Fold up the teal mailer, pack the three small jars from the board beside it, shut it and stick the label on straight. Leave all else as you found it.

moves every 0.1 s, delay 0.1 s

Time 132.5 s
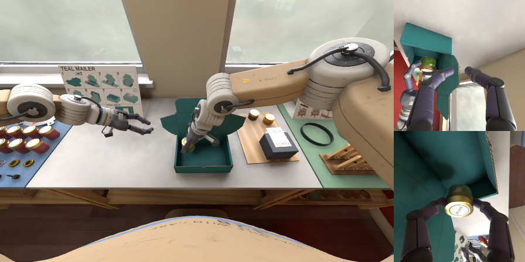C552 R486618323470594517451500413049t500467646i500532647e556529301 L445603336561571536449500586020t500519646i500482647e366537271 E500552

hold
hold
hold
R500517499
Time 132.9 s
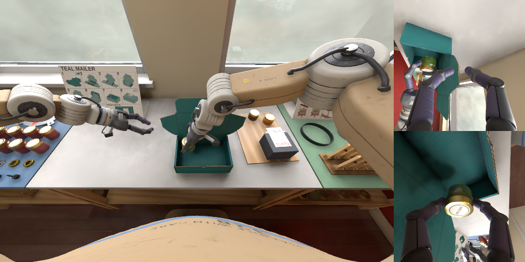C552 R486618323470594517451500413049t500467646i500532647e557529301 L445603336561571536449500586020t500519646i500482647e366537271 E500552

R500536499
R501542499
R502538499
R501527499
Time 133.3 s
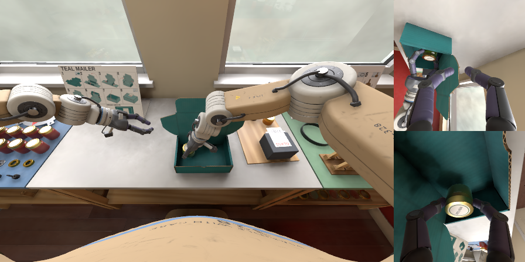C552 R486633323470594517451500413049t500467646i500532647e555538301 L445603336561571536449500586020t500519646i500482647e366537271 E500552

R501518499
R502509499
R501504498
hold
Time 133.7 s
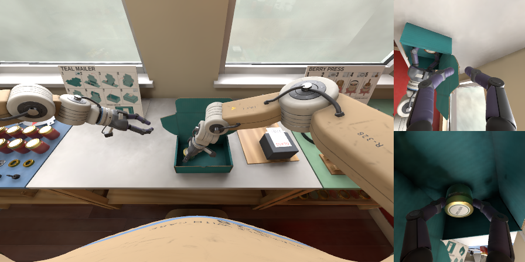C552 R486640323470594517451500413049t500467646i500532647e553545300 L445603336561571536449500586020t500519646i500482647e366537271 E500552

hold
R501501499t500513497i500480495
R501502499t500504499i500493499
Rt500499500i500501500
Rt500497500i500503500
Rt500495500i500505500
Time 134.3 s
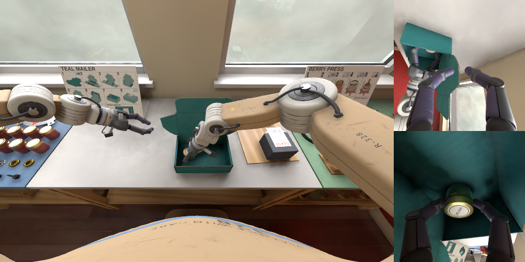C552 R486641323470594517451500413053t500465646i500534647e553546300 L445603336561571536449500586020t500519646i500482647e366537271 E500552

R501495499t500485500i500516500
R501470499t500488500i500514500
R504446498500501500500i500509500e508460504
R516442497500503500500e518458503 Le501501502
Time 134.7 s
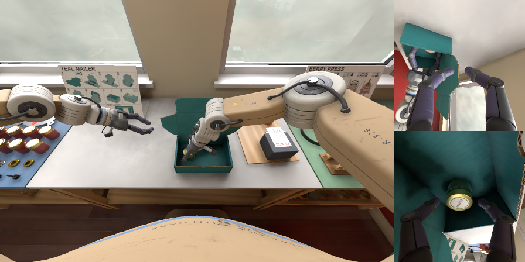C552 R486633323470594517451500413079t500452646i500547647e554543300 L445603336561571536449500586020t500519646i500482647e366537271 E500552

R530452497500505500500e530465501
R546472496501508501500e543481500
R559489495501510501500e553491497
R564497494501511501500
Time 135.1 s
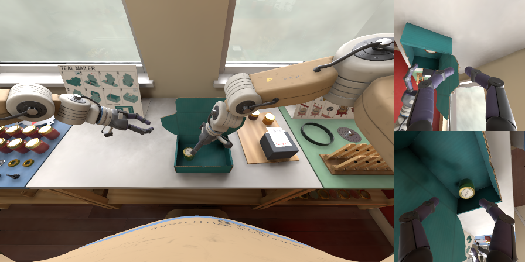C552 R501617322471593522442501418081t500451646i500548647e568528301 L445603336561570536449500586020t500519646i500482647e366537271 E500552

R565499494501511501500
R565498494501511501500
R564499495501511501500
R561499503501512500500
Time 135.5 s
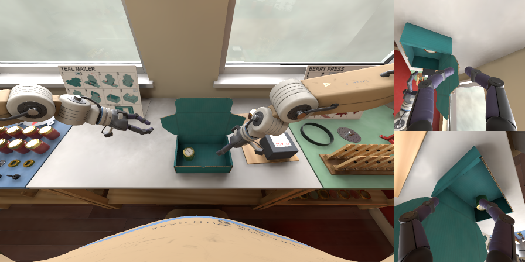C552 R529617320473592528430501429081t500451646i500548647e594528295 L444603336561571536449500586020t500519646i500482647e366537271 E500552

R559499513501512500500e541499473
R553498527501511501500
R548498539501511501500
R544498543502512500500
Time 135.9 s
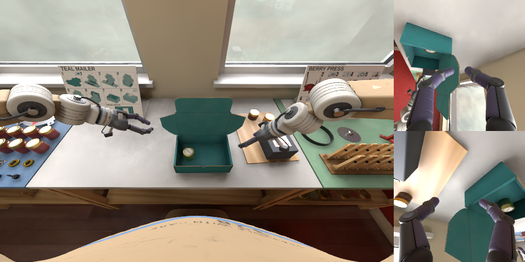C552 R554616329477591534418501442081t500451646i500548647e612528284 L444603336561571536449500586020t500519646i500482647e365537271 E500552

R543497544502512500500
R544497545502512501500
R543497544502511501500
R543497545503511500500e491502509
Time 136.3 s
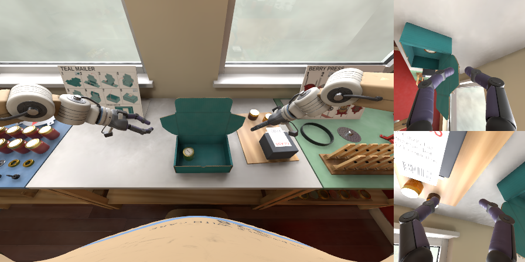C552 R573616349482590539409500458081t500451646i500548647e616530281 L444603336561571536449500586020t500519646i500482647e365537271 E500552

R542497545503511500500
R543497545502512501500
R541500543502512501500
R533511535502509500500
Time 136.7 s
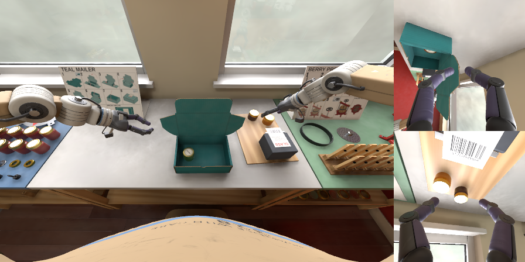C552 R592616369487589544404499473081t500451646i500548647e610533286 L444604336561571536449500586020t500519646i500482647e365537271 E500552

R524522526502507500500
R513518515
R503507505501502499500
R499502500
